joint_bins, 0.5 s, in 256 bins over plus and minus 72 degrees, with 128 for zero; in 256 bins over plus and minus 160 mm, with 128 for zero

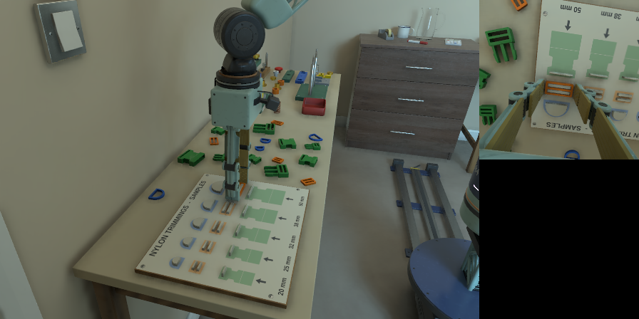R joints -31 49 81 0 50 31, 808 469 35, 0 0 -100, -1 100 0, 65. Torso joints 20. Camera 605 1147 484, 24 -84 -48, -96 -28 1

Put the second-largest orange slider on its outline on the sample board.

131 125 127 128 132 121 83 128
